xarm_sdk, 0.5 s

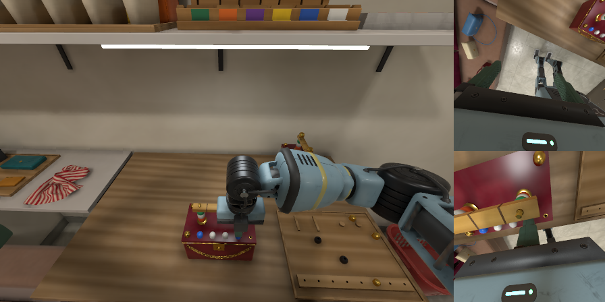R 407 -74 933, -1 1 -100, -15 -99 -1, 0. L 289 301 1205, 0 0 -100, 0 -100 0, 110. Base. Head -7 37. Camera 153 -10 1409, 79 -10 -60, -12 -99 0
right.set_servo_cartesian([406.6, -73.7, 932.9, -179.7, 0.6, -8.4])
right.set_gripper_position(0)
left.set_servo_cartesian([289.1, 301.1, 1205.4, 179.9, 0.0, -0.1])
left.set_gripper_position(850)
base.move(0.0, 0.0, 0.0)
head.move(-6.9, 37.2)

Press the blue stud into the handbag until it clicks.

right.set_servo_cartesian([406.5, -73.4, 919.1, -179.7, 0.6, -8.4])
head.move(-7.0, 37.2)
